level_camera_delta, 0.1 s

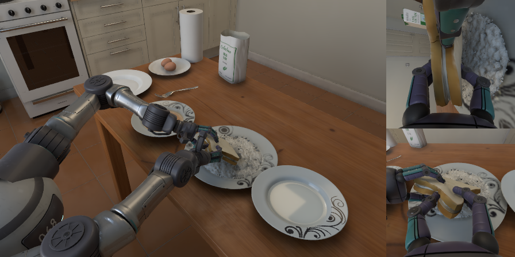R 42 467 529, 53 36 77, 82 0 -57, 22, tips 0 -21 96, 8 8 96, -8 17 98. L 46 487 582, 90 40 -15, -41 91 -8, 13, tips 0 14 96, 8 -11 96, -8 -10 96. Camera 559, -1 60 80, 100 2 0

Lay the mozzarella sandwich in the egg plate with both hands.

R496487500508501492484t500507499i500498499m500491498 L496482501507501492487t500494498i500505498m500502499
